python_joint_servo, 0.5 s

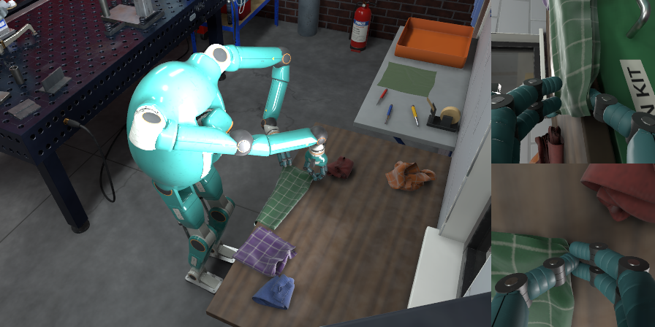R joints 78 -17 -20 24 24 -84 44, 499 145 802, 1 7 -100, 100 -4 0, 0, tips 0 -3 141, 12 5 144, -12 5 144. L joints 58 65 -121 110 -89 -54 149, 363 170 789, 65 -72 -23, -16 17 -97, 20, tips 0 18 144, 12 -19 146, -12 -19 146. Torso joints 486. Base. Camera 805 -1054 2078, -33 63 -70, 90 42 -4
right.servo_j([1.365, -0.304, -0.350, 0.412, 0.426, -1.458, 0.771])
right.gripper.move(0.000)
right.move_thumb(0.000, -0.003, 0.141)
right.move_index(0.012, 0.005, 0.144)
right.move_middle(-0.012, 0.005, 0.144)
left.servo_j([1.021, 1.136, -2.106, 1.918, -1.547, -0.944, 2.607])
left.gripper.move(0.020)
left.move_thumb(0.000, 0.018, 0.144)
left.move_index(0.012, -0.019, 0.146)
left.move_middle(-0.012, -0.019, 0.146)
torso.move(0.486)
base.move(0.000, 0.000, 0.000)

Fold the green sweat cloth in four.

right.servo_j([1.364, -0.303, -0.351, 0.416, 0.425, -1.460, 0.772])
right.move_thumb(0.000, 0.011, 0.133)
right.move_index(0.012, -0.008, 0.138)
right.move_middle(-0.012, -0.008, 0.138)
left.servo_j([1.033, 1.152, -2.106, 1.942, -1.532, -0.925, 2.594])
left.gripper.move(0.022)
left.move_thumb(0.000, 0.020, 0.146)
left.move_index(0.012, -0.019, 0.147)
left.move_middle(-0.012, -0.019, 0.147)
